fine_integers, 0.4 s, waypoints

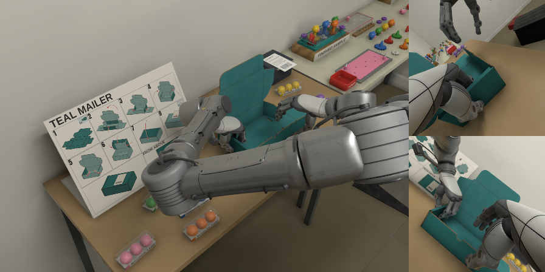R 489 -36 116, 35 12 -93, 88 29 38, 62, tips 12 12 134, 25 89 135, 7 90 136, -11 90 131. L 574 117 28, 2 -10 -99, 6 99 -10, 3, tips 18 -45 131, 25 -66 135, 7 -64 134, -11 -60 131. Base. Camera -121 698 916, 61 -41 -68, -56 -83 0
48892,-3564,11645,16879,23404,4603,6158,1224,1194,13402,2452,8930,13549,660,9014,13582,-1112,8983,13124,57396,11675,2794,969,31086,-1513,320,1799,-4544,13095,2464,-6612,13509,672,-6355,13402,-1142,-6042,13076,0,0,0

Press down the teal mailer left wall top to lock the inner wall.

49253,-11056,9645,16709,23143,4907,6193,1266,1163,13406,2449,8950,13549,693,9076,13602,-1106,9072,13124,57455,12118,2594,1730,31042,-1429,7,1296,-6930,12001,2228,-4542,12623,626,-5552,13022,-1116,-5639,12898,-1,26,-2
